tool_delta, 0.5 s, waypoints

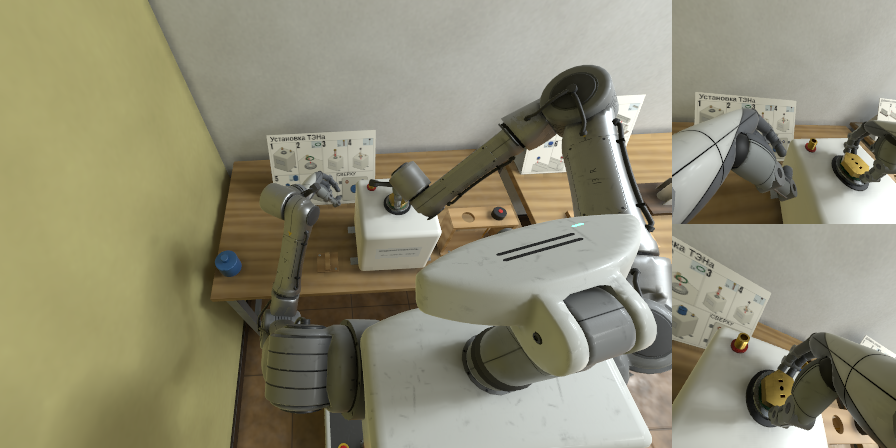R 179 790 606, 0 100 0, 30 0 95, 51, tips 13 17 134, 26 84 136, 7 84 136, -11 47 60. L -8 745 582, 71 70 6, 12 -3 -99, 6, tips 17 -34 122, 19 -67 124, 7 -47 80, -11 -43 71. Base. Camera 1088, -2 84 54, 100 2 0

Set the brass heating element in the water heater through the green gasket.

R498500502501499486513t499492499i500509500m500508500r500498505 L500500500500500500501t500500500i500500500m500500500r500500500 B500500500
